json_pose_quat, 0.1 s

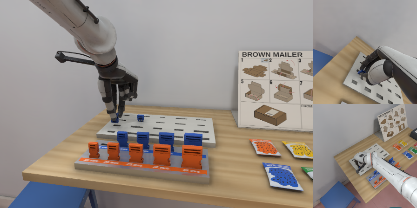R 689 -128 71, 4 0 -100, 99 -12 4, 6, tips 22 52 176, 34 80 178, 9 79 178, -14 58 83, -30 58 75. Base. Camera 3 -318 318, 95 7 -30, 7 -100 -1
{"arm": {"position": [0.689, -0.128, 0.071], "rotation": [0.016, 0.748, 0.663, 0.015], "gripper": 0.006, "thumb": [0.022, 0.052, 0.176], "index": [0.034, 0.080, 0.178], "middle": [0.009, 0.079, 0.178], "ring": [-0.014, 0.058, 0.083], "little": [-0.030, 0.058, 0.075]}, "base": [0.000, 0.000, 0.000]}

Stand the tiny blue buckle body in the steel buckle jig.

{"arm": {"position": [0.643, -0.129, 0.079], "rotation": [0.012, 0.748, 0.663, 0.010], "gripper": 0.000, "thumb": [0.023, 0.063, 0.173], "index": [0.033, 0.074, 0.176], "middle": [0.008, 0.072, 0.175], "ring": [-0.015, 0.059, 0.081], "little": [-0.030, 0.059, 0.073]}}
